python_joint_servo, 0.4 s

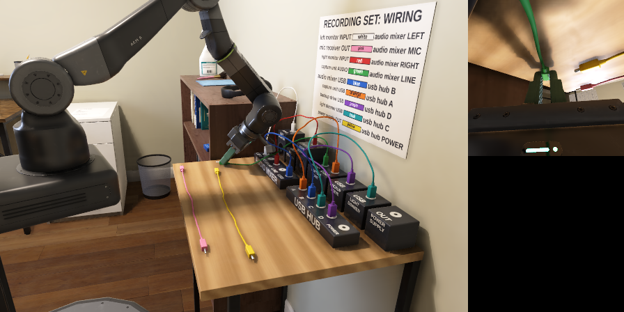R joints 4 66 69 31 72 36, 546 20 782, -35 51 -79, -83 -56 0, 11. Torso joints 478. Base. Camera 19 -835 1153, 52 79 -34, 84 -55 0
arm.servo_j([0.067, 1.160, 1.210, 0.534, 1.264, 0.621])
arm.gripper.move(0.011)
torso.move(0.478)
base.move(0.000, 0.000, 0.000)

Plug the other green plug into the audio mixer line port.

arm.servo_j([0.020, 0.943, 1.351, 0.447, 1.182, 0.696])
arm.gripper.move(0.000)
